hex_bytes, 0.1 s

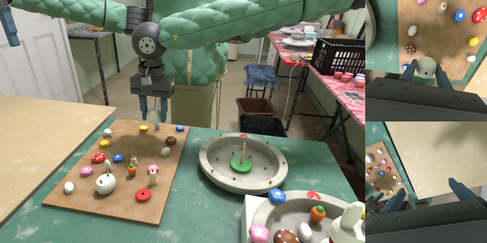R -449 111 562, 0 100 0, -97 0 25, 110. L -79 323 571, 0 100 0, -97 0 25, 46. Camera 406, 0 51 86, 100 -1 0

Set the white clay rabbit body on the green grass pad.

8008008008008008000008496E17DD800800800A39
